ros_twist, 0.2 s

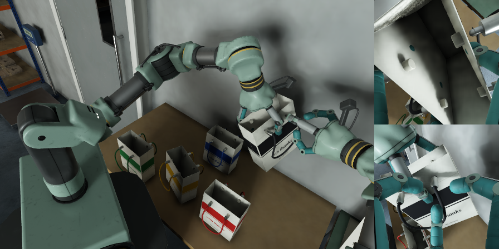R 584 -77 1398, 10 95 -29, 81 -25 -54, 40, tips 0 -28 132, 24 14 133, -24 14 132. L 565 1 1337, 42 -20 -89, -1 -98 22, 75, tips 0 52 146, 38 -20 146, -36 -20 146. Base. Camera 91 -340 1801, 38 63 -68, 88 -47 6

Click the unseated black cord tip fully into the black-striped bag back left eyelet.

right_twist: {linear: {x: 0.000, y: 0.000, z: 0.000}, angular: {x: 0.00, y: 0.00, z: 0.00}}
right_gripper: {position: 0.040}
right_thumb: {thumb_x: 0.000, thumb_y: 0.000, thumb_z: 0.000}
right_index: {index_x: 0.000, index_y: 0.000, index_z: 0.000}
right_middle: {middle_x: 0.000, middle_y: 0.000, middle_z: 0.000}
left_twist: {linear: {x: 0.000, y: 0.000, z: 0.000}, angular: {x: 0.00, y: 0.00, z: 0.00}}
left_gripper: {position: 0.060}
left_thumb: {thumb_x: 0.000, thumb_y: 0.000, thumb_z: 0.000}
left_index: {index_x: 0.000, index_y: 0.000, index_z: 0.000}
left_middle: {middle_x: 0.000, middle_y: 0.000, middle_z: 0.000}
cmd_vel: {linear: {x: 0.000, y: 0.000}, angular: {z: 0.00}}
